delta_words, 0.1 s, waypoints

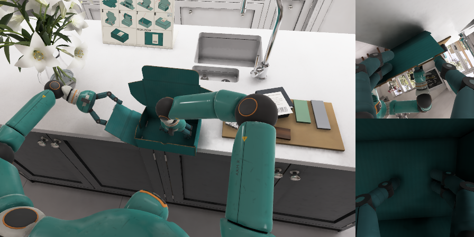R -39 803 533, 10 96 24, 98 -5 -19, 50, tips 0 -34 145, 12 33 147, -12 33 147. L -292 740 603, 87 49 -10, 36 -48 80, 70, tips 0 43 145, 12 -42 147, -12 -46 146. Base. Camera 824, -4 80 60, 100 5 0

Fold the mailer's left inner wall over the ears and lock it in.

R right 1 down 11 near 1 tipaway 0 open 9t500492501i500500500m500500501 L right 3 down 2 away 12 tipnear 17 ccw 9 tipleft 2 open 1t500501500i500498500m500502501 B500500500
